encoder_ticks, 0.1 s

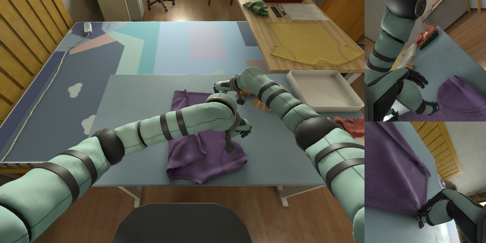R joints 58 30 -42 47 95 -53 -45, 653 -172 794, 21 -5 -98, 47 88 5, 0, tips 13 32 105, 18 42 105, 3 37 104. L joints 59 4 -57 90 63 -84 39, 387 -180 880, 0 1 -100, -39 92 0, 46, tips 12 -10 104, 17 -69 105, 3 -69 105. Torso joints 257. Base. Head 0 50. Camera 126 -1 1371, 55 0 -83, 0 -100 0
2703,2386,1565,2579,3133,1443,1535,0,13,32,105,18,42,105,3,37,104,2717,2089,1394,3076,2765,1091,2493,46,12,-10,104,17,-69,105,3,-69,105,257,0,0,2048,2049,2618

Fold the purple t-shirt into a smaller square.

2704,2385,1566,2576,3133,1444,1532,0,17,64,89,15,20,94,4,30,99,2706,2044,1363,3042,2722,1121,2495,46,12,-10,104,17,-69,105,3,-69,105,257,0,0,2048,2050,2616
